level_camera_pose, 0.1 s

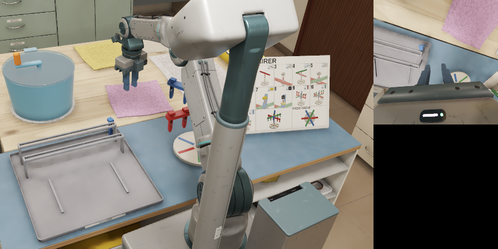R -110 858 1334, -1 100 0, 64 0 77, 28. Base. Camera 1901, 6 60 80, 99 -10 0
R473715584499600500564500577028 B500500500

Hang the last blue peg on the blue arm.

R462727581499600500570500572028
